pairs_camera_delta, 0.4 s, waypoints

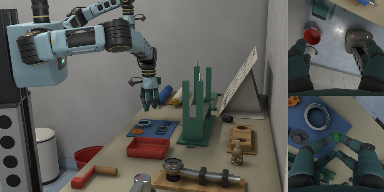R 27 44 1405, 5 96 27, -34 -23 91, 9, tips 19 -12 131, 19 14 131, -19 7 128, -19 -7 128. L -76 -289 1716, 4 96 26, 7 26 -96, 112, tips 19 66 131, 19 -66 131, -19 -66 131, -19 66 131. Base. Camera 485, -4 -96 -26

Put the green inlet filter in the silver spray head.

R: position x=-3 y=-34 z=-116 rotation rx=-0.2 ry=-0.1 rz=+0.2 grip=-9 thumb thumb_x=+0 thumb_y=+3 thumb_z=-1 index index_x=+0 index_y=-6 index_z=-2 middle middle_x=+0 middle_y=+1 middle_z=+1 ring ring_x=+0 ring_y=-2 ring_z=+1 | L: position x=+0 y=+0 z=+0 rotation rx=+0.1 ry=+0.0 rz=-0.1 | base forward=+0 left=+0 turn_left=+0.0
